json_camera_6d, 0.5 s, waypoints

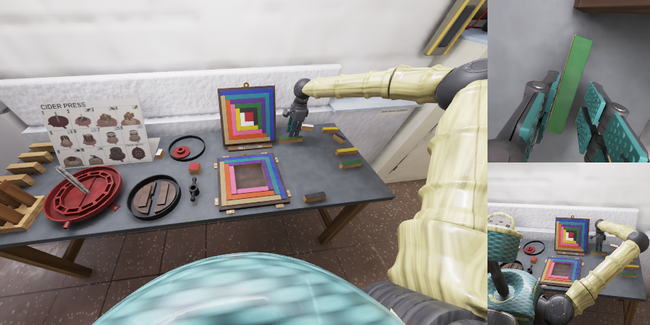R 264 -167 933, 0 68 73, -13 -73 68, 30. Base. Camera 1346, 0 -68 -73
{"arm": {"position": [0.264, -0.167, 0.933], "rotation": [-0.992, 0.091, -0.090, -0.128, -0.726, 0.676], "gripper": 0.030}, "base": [0.000, 0.000, 0.000]}

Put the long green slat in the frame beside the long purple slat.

{"arm": {"position": [0.264, -0.143, 0.956], "rotation": [-0.992, 0.097, -0.084, -0.128, -0.725, 0.677], "gripper": 0.030}, "base": [0.000, 0.000, 0.001]}
